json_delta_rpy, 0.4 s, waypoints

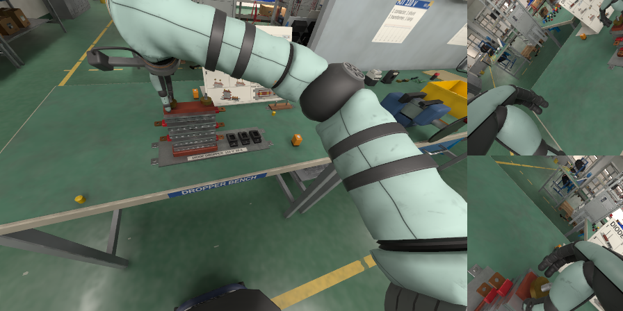R 615 9 174, 0 0 -100, 100 -4 0, 41, tips 13 12 104, 20 65 105, 5 66 105. L 469 372 320, 0 0 -100, -98 21 0, 72, tips 12 3 105, 21 -82 105, 5 -82 105. Base. Camera 235 -25 396, 60 -26 -76, -29 -95 9

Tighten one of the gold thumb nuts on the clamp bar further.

{"right": {"position": {"x": 0.1, "y": 0.4, "z": -0.4}, "rotation": {"roll": -0.1, "pitch": 0.1, "yaw": 12.8}, "thumb": {"thumb_x": -0.2, "thumb_y": 0.2, "thumb_z": 0.0}, "index": {"index_x": 0.0, "index_y": 0.1, "index_z": 0.0}, "middle": {"middle_x": 0.0, "middle_y": -0.1, "middle_z": 0.0}}, "left": {"position": {"x": -0.1, "y": 0.2, "z": 0.0}, "thumb": {"thumb_x": 0.0, "thumb_y": 0.4, "thumb_z": 0.0}, "index": {"index_x": 0.0, "index_y": -0.9, "index_z": -0.1}, "middle": {"middle_x": 0.4, "middle_y": -0.1, "middle_z": -0.1}}, "base": {"forward": 0.0, "left": 0.1, "turn_left": 0.0}}
